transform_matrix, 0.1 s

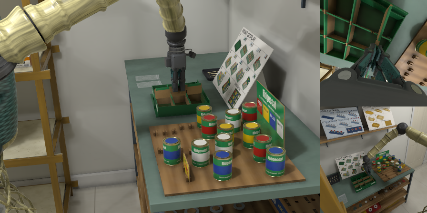R 845 -61 957, 0 -1 -100, -44 -90 1, 2. Base. Camera -255 -1405 1574, 55 74 -37, 79 -61 -5
matrix: 0.898 -0.440 -0.002 0.845 -0.440 -0.898 -0.011 -0.061 0.003 0.011 -1.000 0.957; gripper: 0.002
base: 0.000 0.000 0.000

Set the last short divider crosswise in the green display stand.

matrix: 0.856 -0.516 0.004 0.860 -0.516 -0.856 -0.007 -0.049 0.008 0.004 -1.000 0.952; gripper: 0.000
